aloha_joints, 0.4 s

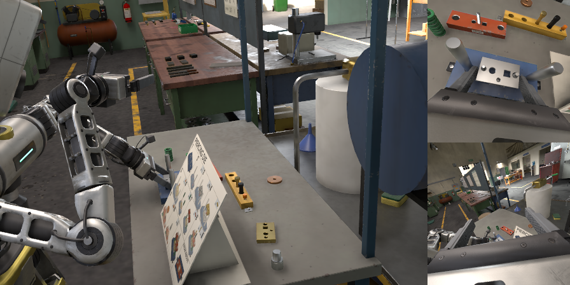R joints 72 11 -33 125 -122 69 30, 362 86 476, 38 92 -7, 92 -38 -4, 110. L joints 109 105 -141 131 -163 44 72, 370 414 40, 70 15 -70, 21 -98 0, 89. Torso joints 430. Base. Camera 594 -957 703, -4 93 -37, 100 1 -9
[1.899, 1.841, -2.467, 2.284, -2.851, 0.761, 1.261, 0.81, 1.251, 0.190, -0.582, 2.188, -2.134, 1.203, 0.528, 1.00, 0.430, 0.000, 0.000, 0.000]

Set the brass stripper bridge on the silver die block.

[1.840, 1.841, -2.389, 2.301, -2.823, 0.769, 1.251, 0.81, 1.245, 0.191, -0.583, 2.192, -2.137, 1.201, 0.527, 1.00, 0.432, 0.000, 0.000, 0.000]
